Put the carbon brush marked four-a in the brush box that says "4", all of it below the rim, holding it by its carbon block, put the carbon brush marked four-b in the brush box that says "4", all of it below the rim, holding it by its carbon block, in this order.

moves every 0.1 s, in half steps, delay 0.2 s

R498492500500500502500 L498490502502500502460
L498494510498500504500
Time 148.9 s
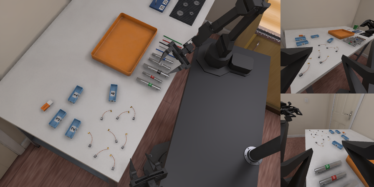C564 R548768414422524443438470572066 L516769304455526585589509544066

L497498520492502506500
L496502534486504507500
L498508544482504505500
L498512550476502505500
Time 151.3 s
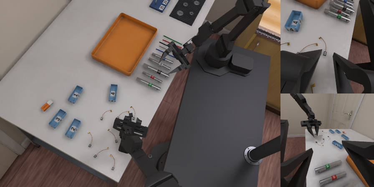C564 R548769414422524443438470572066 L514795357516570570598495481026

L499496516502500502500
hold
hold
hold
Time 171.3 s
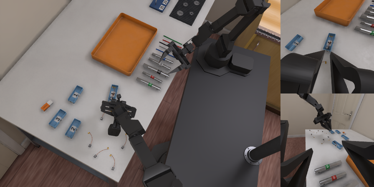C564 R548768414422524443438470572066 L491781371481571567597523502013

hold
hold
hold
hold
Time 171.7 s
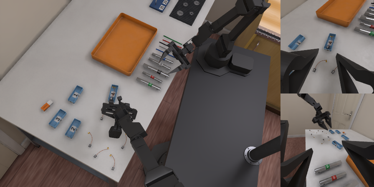C564 R548768414422524443438470572066 L492780369479570569597525505040

hold
hold
hold
hold
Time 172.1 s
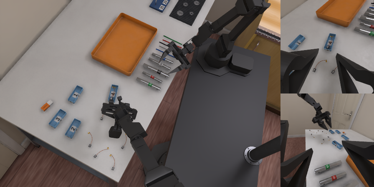C564 R548768414422524443438470572066 L492780369479570569597525505040

hold
hold
hold
hold
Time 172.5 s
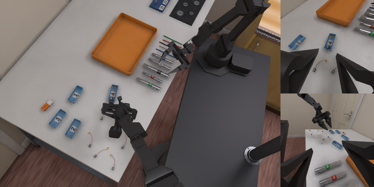C564 R548768414422524443438470572066 L492780369479570569597525505040

done
